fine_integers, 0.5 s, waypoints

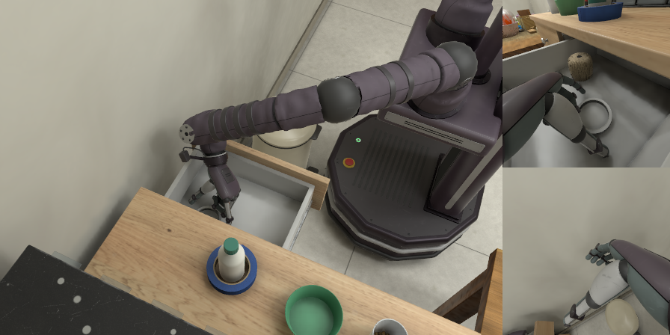R 485 -10 454, 41 77 -49, 81 -56 -19, 114, tips 15 -24 137, 21 109 141, 4 109 141, -13 110 136, -28 111 118. L 495 672 17, 16 47 -87, 95 -32 0, 80, tips 16 23 138, 16 -108 141, 7 -35 79, -8 -32 69, -22 -32 62. Camera 176 1152 1180, 20 -49 -85, -91 -42 2
48530,-986,45359,-20831,-9437,-10613,11420,1511,-2437,13742,2105,10921,14064,394,10946,14055,-1255,10998,13595,-2808,11107,11815,49542,67224,1708,-22540,-16257,-5968,7955,1557,2321,13765,1553,-10793,14096,654,-3474,7902,-849,-3237,6889,-2220,-3179,6172

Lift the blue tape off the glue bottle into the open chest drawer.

48532,-991,45361,-20821,-9434,-10625,11420,1511,-2436,13742,2106,10920,14064,394,10945,14055,-1255,10998,13595,-2808,11107,11815,48304,66443,18685,-22195,-15820,-6698,7917,1549,2342,13755,1578,-10817,14064,655,-3482,7936,-876,-3246,6978,-2220,-3179,6272
